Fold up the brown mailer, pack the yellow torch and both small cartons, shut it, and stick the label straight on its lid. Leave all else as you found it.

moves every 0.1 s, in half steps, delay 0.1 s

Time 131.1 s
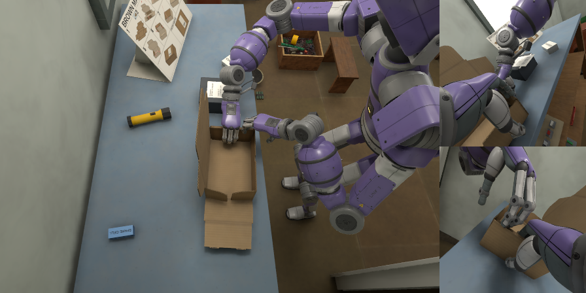C563 R519732380499596472498472404014t515532624i521560625m504561626r488561622e559675474 L541716376485599508583517447071t515495625i521411626m506409626r487410621e603713306

L496506498m496497503
L497496499
Rt500507499 L495484496m498495501
L489464488496506493500m499494500
Rt500502500 L482454473497514495500m501502497
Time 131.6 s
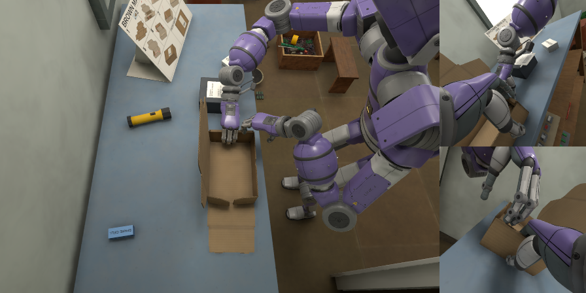C563 R519732379499596472498472404009t516537623i521561625m504561626r488562622e559675474 L541713375492600505584510446072t515495625i521411626m502407629r487410621e598712308

Rt499501500 L473468449495524496500m502504497
Rt499500500r500499499 L464484429495532496500m502504497
Rt499500500 L460492419495536496500m501502499
Rt500499500 L459492420497536495500
Rt500499500 L458492418497536495500
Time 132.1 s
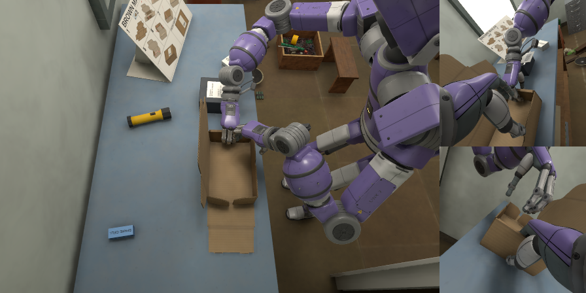C563 R519731379499596472498472404010t515536624i521561625m504561626r488562622e559675474 L531706358497600502566504425070t515495625i521411626m504411626r487410621e592701295

Rt500498500 L456494419495536496500
Rt500498500 L458494418495536496500
Rt500498500 L466494432498532497500
L481494463499518498500
L494498490
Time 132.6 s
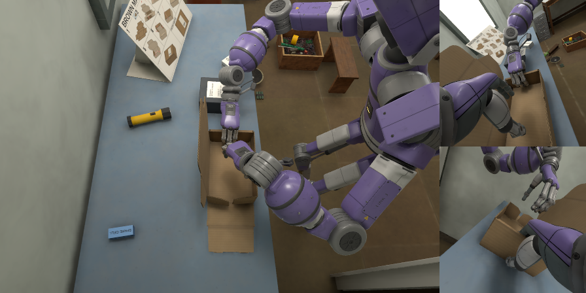C563 R519732379499596472498472404012t515534624i521561625m504561626r488561621e559675474 L522704340500600501543501410070t515495625i521411626m504411626r487410621e587692289

hold
hold
L500502500
Rt500501500m500497499r500499500 L501502497t500503500i500497500m500498500r500498500
R499500498512498500500t500504500i500496500m500494499r500496500 L495506464500496500500t500508500i500492500m500492500r500492500
R498498497525496499500 L489510421501490502500r500493500
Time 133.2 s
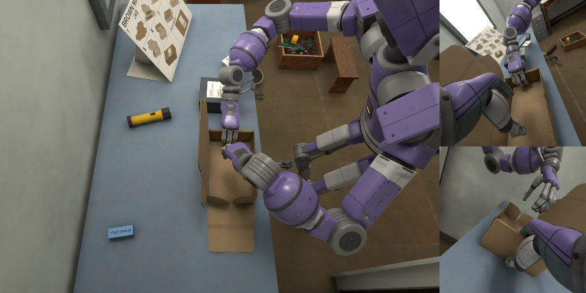C563 R519732379499596472498472404012t515534624i521561625m504560626r488561621e559675474 L522705340500600500543500410071t515496625i521410626m504410626r487410621e587692289

R497496495528496500500t500499500i500496500m499500500r500498500 L483514390503488501500
R498498497521498500500i500496500m500501500r500502500 L482514385503486501500
Ri500496500 L483514387501486502500
R498500501504500500500t501505499i499498499m500498499r499500500 L484514389501486502500
Rt502519494i499493497m500494498r500498499 L487528406501490502500
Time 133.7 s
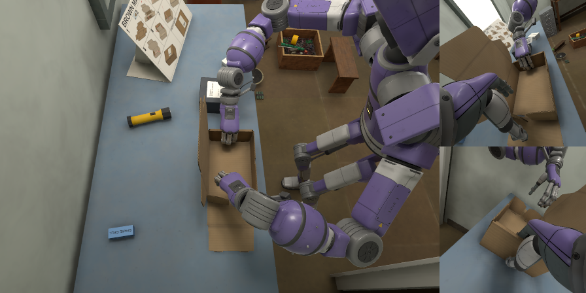C563 R518731379500599489500489401009t515533624i521556626m504558625r488560621e554668469 L518708315499600502552502415086t515503625i521403626m504403626r487403621e595688281

Rt504530487i499486493m500491496r500496499 L490546430501492502500
R500502500t504532485i499482492m501491496r501496499 L493560460
R500504500i498482491m501490495 L496568486
R500506500 L503552512e511526515
R500508500r500497499e499498498 L509526532
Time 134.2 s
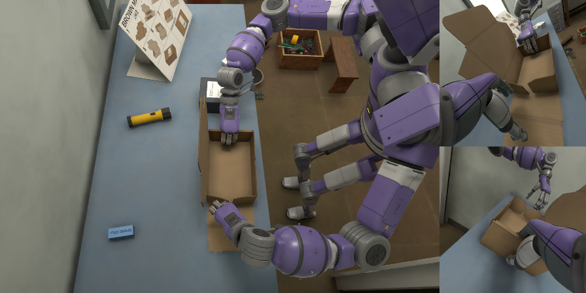C563 R518731379500599490500490401004t515537623i520556625m504556625r488557621e554668469 L515720300498600503557504418086t515504625i521403626m504403626r487403621e598689280

R498510501i504482492e499498498 L512506544500498500500
L509502548500496500500
L506502550500494500500
Ri492484493r500497499 L499500551
L494500550501496502500
